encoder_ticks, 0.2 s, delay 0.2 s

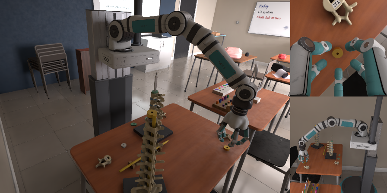R joints -19 73 57 0 50 33, 711 222 56, 0 0 -100, 97 -25 0, 52, tips 0 -35 147, 32 -11 147, 20 27 146, -20 27 146, -32 -10 146. Torso joints 764. Base. Camera 980 -492 574, -72 54 -44, 58 81 5
1835,2879,2691,2050,2621,2426,52,0,-35,147,32,-11,147,20,27,146,-20,27,146,-32,-10,146,764,0,0,2048

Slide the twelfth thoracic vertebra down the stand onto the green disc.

1811,2872,2677,2059,2658,2935,66,0,-41,147,38,-12,147,24,33,146,-24,33,146,-39,-12,146,764,0,0,2048
